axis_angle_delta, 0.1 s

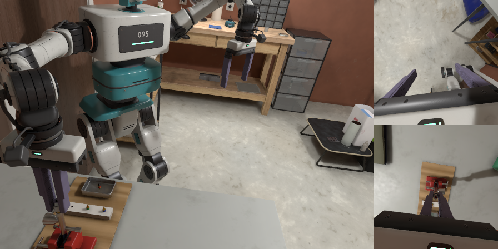R 563 -506 175, 0 0 -100, -74 -67 0, 17. L 411 272 228, 0 0 -100, 0 -100 0, 128. Camera 990 -607 629, -58 62 -52, 68 72 10

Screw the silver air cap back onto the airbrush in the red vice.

right position: -0.1 0.0 -0.3; rotation: -0.16 0.97 -0.21 0.2; gripper: 0.0
left position: 0.0 0.0 0.0
